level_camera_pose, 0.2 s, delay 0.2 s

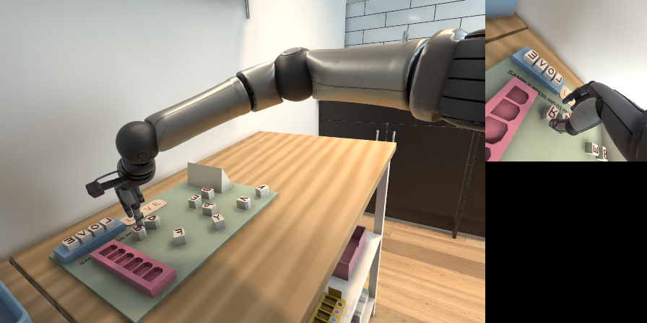R -257 294 498, 0 100 0, -68 0 74, 22, tips 13 15 105, 13 63 105, 5 36 62, -8 34 56. Base. Camera 354, -3 36 93, 100 10 0
R436573374500600500432500574022t500500500i500500500m500500500r500500500 B500500500

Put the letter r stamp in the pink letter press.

R436575374500600500432500574023t501500500m500500499
